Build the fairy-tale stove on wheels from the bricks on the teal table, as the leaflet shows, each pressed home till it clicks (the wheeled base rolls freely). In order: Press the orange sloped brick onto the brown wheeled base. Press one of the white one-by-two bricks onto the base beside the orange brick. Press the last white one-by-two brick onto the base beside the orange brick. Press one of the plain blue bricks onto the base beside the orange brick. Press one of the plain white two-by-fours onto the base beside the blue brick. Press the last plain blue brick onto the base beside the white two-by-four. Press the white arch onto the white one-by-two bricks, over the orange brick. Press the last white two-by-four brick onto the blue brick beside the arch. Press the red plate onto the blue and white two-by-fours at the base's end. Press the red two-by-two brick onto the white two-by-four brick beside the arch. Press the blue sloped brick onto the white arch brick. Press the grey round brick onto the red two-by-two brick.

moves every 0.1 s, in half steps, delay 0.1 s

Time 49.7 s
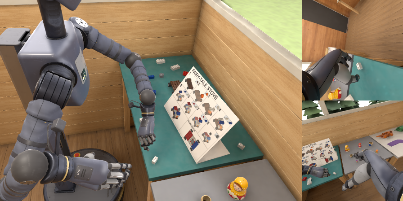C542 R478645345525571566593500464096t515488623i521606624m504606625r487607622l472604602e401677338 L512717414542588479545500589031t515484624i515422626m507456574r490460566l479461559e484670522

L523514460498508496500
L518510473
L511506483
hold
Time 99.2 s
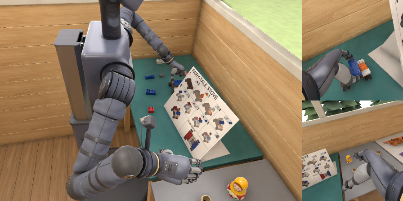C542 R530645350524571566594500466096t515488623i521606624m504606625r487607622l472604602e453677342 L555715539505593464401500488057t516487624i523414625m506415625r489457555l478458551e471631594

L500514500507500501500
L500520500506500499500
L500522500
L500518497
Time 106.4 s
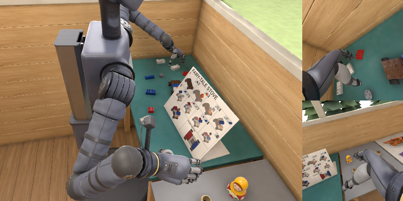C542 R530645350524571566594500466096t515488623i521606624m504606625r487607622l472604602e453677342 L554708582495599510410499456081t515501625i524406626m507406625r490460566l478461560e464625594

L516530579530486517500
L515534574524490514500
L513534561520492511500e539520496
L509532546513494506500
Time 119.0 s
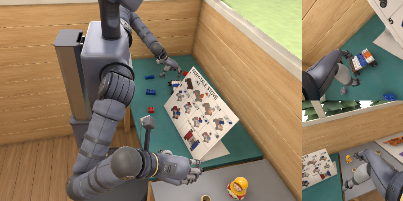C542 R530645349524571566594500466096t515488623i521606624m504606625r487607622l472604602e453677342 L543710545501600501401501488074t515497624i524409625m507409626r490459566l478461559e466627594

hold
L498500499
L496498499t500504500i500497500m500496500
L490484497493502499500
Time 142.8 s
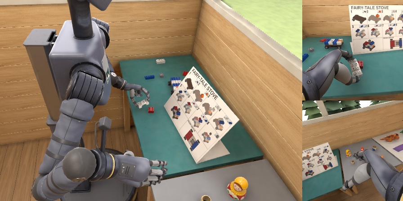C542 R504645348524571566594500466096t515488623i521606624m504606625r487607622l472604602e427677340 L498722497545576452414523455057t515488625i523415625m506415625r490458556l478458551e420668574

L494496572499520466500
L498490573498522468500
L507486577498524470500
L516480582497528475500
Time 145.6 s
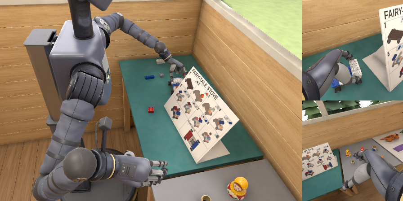C542 R504645347524571566594500466096t515488623i521606624m504606625r487607622l472604602e427677340 L554708534508585448401501487057t513488625i523416626m507415625r490457556l478458551e455641588

L504514501500498500500
L499512502t504462490m499521495
L500508500
L500506500
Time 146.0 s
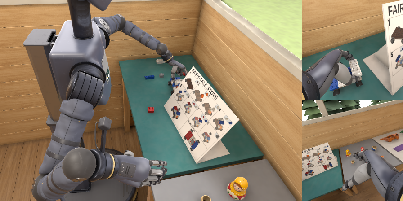C542 R504645347524571566594500466096t515488623i521606624m504606625r487607622l472604602e427677340 L555710534508585449401501486057t514488625i523416626m507415625r490457556l478458551e458644587

hold
hold
hold
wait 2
Lt505462490
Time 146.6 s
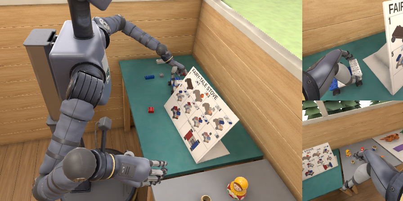C542 R504645347524571566594500466096t515488623i521606624m504606625r487607622l472604602e427677340 L555711534508585449401501486057t514488625i523415626m507415625r490457556l478458551e458644587

hold
hold
L500510500
L501520498499498502500
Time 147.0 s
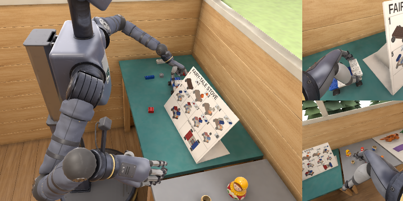C542 R504645347524571566594500466096t515488623i521606624m504606625r487607622l472604602e427677340 L555711534508585449401501486057t516488625i523415626m507415625r490457556l478458551e458644587

L501526498
L500524500
L499522502
L500516500500498500500
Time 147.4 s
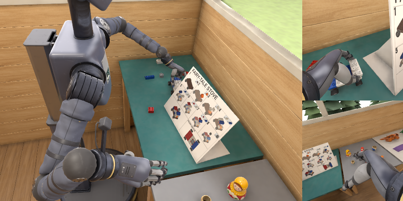C542 R504645347524571566594500466096t515488623i521606624m504606625r487607622l472604602e427677340 L556716534508585448401500485057t516488625i523415626m507415625r490457556l478458551e459646586

L501508498500494500500
L503502500500494500500
L502502501500504500500
L502502501500512500500
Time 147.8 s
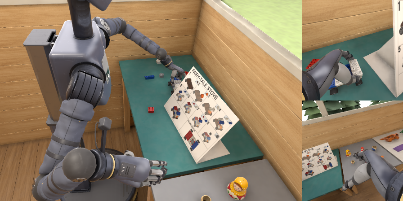C542 R504645347524571566594500466096t515488623i521606624m504606625r487607622l472604602e427677340 L556717534509585448401501484057t516488625i523415625m507416625r490457556l478458551e459648586

L500502500500502500500
L496502499500490500500t501461490
L496502499500498500500
L496502499500510500500e509488502
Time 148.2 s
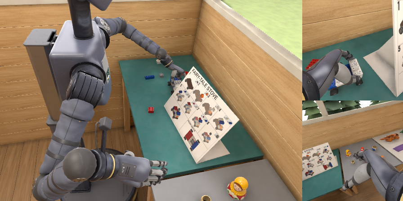C542 R504645347524571566594500466096t515488623i521606624m504606625r487607622l472604602e427677340 L556718534510585448401501483057t516488625i523415625m507415625r490457556l478458551e459648586

L497502500500502500500e506488502
L497502500502488501500
L500504500502492501500
L503506500500504500500
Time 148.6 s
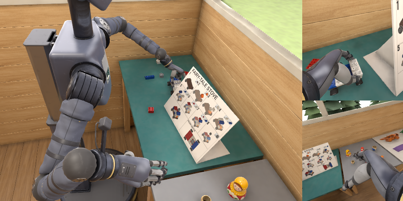C542 R504645347524571566594500466096t515488623i521606624m504606625r487607622l472604602e427677340 L555718534510585449402501482057t516488625i523415625m507416625r490457556l478458551e459646586

L504510501
L503516502
Lt499461490m499519496
L502512501
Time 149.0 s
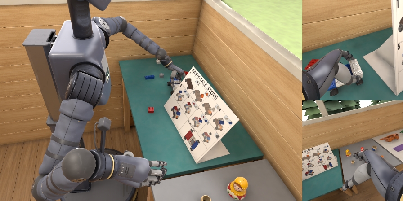C542 R504645347524571566594500466096t515488623i521606624m504606625r487607622l472604602e427677340 L555719534509585448401501485057t517488625i523416625m507416625r490457556l478458551e460646586

hold
hold
hold
L502510501
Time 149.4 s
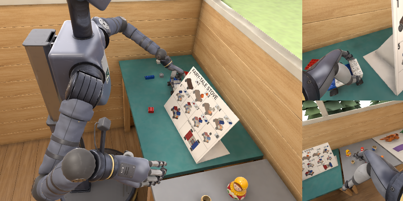C542 R504645347524571566594500466096t515488623i521606624m504606625r487607622l472604602e427677340 L555718534509585448401501485057t517488625i523416625m507416625r490457556l478458551e460646586

hold
L502512501
L502514501
L502518501t498461490i499518498
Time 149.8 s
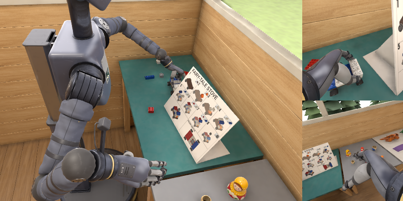C542 R504645347524571566594500466096t515488623i521606624m504606625r487607622l472604602e427677340 L555719534509585448401501485057t517488625i523416625m507416625r490457556l478458551e460646586

L502522501
L502524501502500501500
L502526501504500501500t501461489
L500528503502500504500
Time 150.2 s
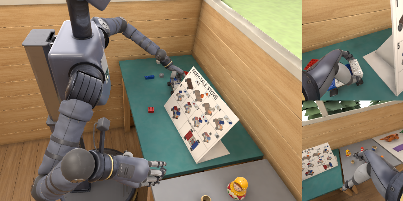C542 R503645347524571566594500466096t515488623i521606624m504606625r487607622l472604602e427677340 L556719534510585448401502485057t518489625i524416625m507417625r490457556l478458551e460647586

L501526506496500505500
L501522506
L501516506503500502500
hold
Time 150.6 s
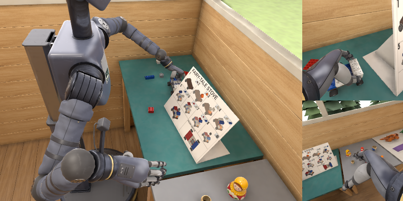C542 R503645347524571566594500466096t515488623i521606624m504606625r487607622l472604602e427677340 L556719534510584447401502485057t519489624i524416625m507417624r490457556l478458551e461647586

hold
hold
L502508501t499477497i499510500m499510499
L502500501t500498500i500501500m500501500
L502500501t500502500i500499500m500499500
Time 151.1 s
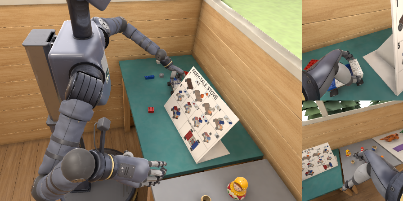C542 R504645347524571566594500466096t515488623i521606624m504606625r487607622l472604602e427677340 L556719534509585448401502486058t518489624i524416625m507417625r490457556l478458551e460646586

L500500500t501502500i500498500m500498500
L500498500t500502500i500496500m500496500
L500494500t499508500i500493500m500493500r500501502l500501501
L500488500t498507500m500493500r500502504l500502504
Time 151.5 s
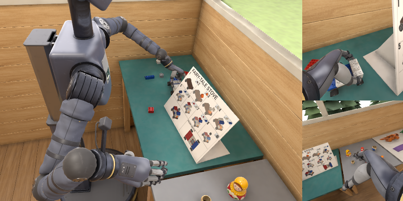C542 R504645347524571566594500466096t515488623i521606624m504606625r487607622l472604602e427677340 L556719534509585448401501485064t519492624i524414625m507414625r490457556l478458551e460646586

L500480500t497504500m499496500r500503505l501503504
L498464509t498502500r500501506l501501505
L498450519t498500500
L497448523t499500500r500499503l501500503
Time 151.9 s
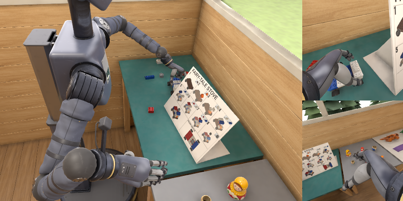C542 R504645347524571566594500466096t515488623i521606624m504606625r487607622l472604602e427677340 L555714535508585448401501485076t516499624i524408625m506408625r490460561l478461555e459644587

L495460522r500500502
L497478513r500500502l500500502
L499494507
Lr500501501l500500501
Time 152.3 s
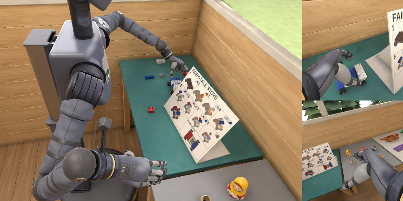C542 R504645347524571566594500466096t515488623i521606624m504606625r487607622l472604602e427677340 L555706539509585448401501485076t515499624i524408625m506408625r490459565l479461558e456639589

L500500500
hold
L499498504t500502500i499498500m500498500
L494494521504498501500
L489488543510498503500
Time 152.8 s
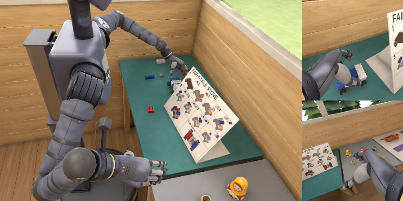C542 R504645347524571566594500466096t515488623i521606624m504606625r487607622l472604602e427677340 L555705540509585448401501485077t515499624i524407625m506408625r490460566l478461559e456639589

L480484566518496504500
L475484583522494505500
L474486587529492505500
L475492583533492506500
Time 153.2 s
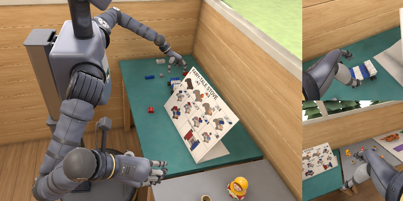C542 R504645347524571566594500466096t515488623i521606624m504606625r487607622l472604602e427677340 L551703553508591459402500482080t515501624i523406625m506406625r490460566l478461559e450634590

L479496575537492509500
L480498571535492510500
L480502571535492510500
L479504575537492509500
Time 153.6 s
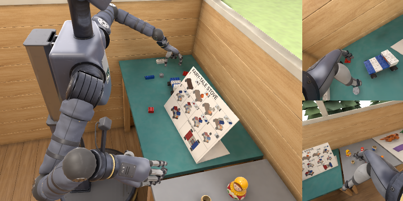C542 R504645347524571566594500466096t515488623i521606624m504606625r487607622l472604602e427677340 L546702570504598483403500477080t515501624i523406625m506406625r490460566l478461559e446630591

L477510584538494510500
L475514593537496511500
L472520596531498509500
L471524597527498508500
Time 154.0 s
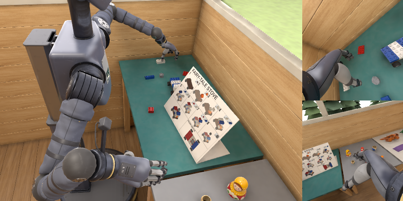C542 R504645347524571566594500466096t515488623i521606624m504606625r487607622l472604602e427677340 L541704589497599510404500472080t515501624i523406625m506406625r490460566l478461559e444628591

L473528598525500507500
L472534596525500507500
L477540584521500506500
L481542569515500504500
